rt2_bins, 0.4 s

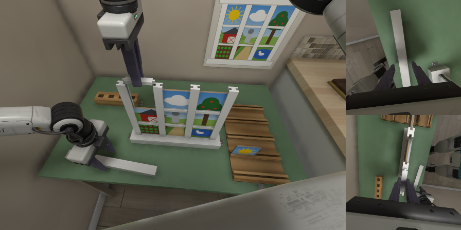R 479 12 1074, 0 0 -100, -96 29 0, 17. L 391 182 799, 0 0 -100, 92 -38 0, 60. Base. Head -12 53. Camera 142 -15 1339, 59 -12 -80, -21 -98 0

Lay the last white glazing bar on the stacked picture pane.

0 128 128 122 128 128 128 255 128 128 128 128 128 128 136 128 128 128 128 128
